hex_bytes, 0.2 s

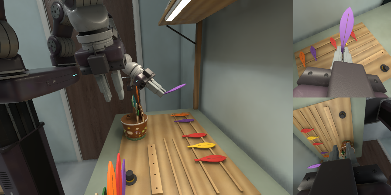R -90 94 349, 8 95 29, -100 9 -1, 24. L 54 162 580, 72 63 -29, -51 19 -84, 8. Base. Camera 413, -2 30 96, 100 6 0

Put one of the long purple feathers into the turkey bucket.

7D17EF75F81E76BAC0BF6802A1B7237C09B19E2FFF800800800
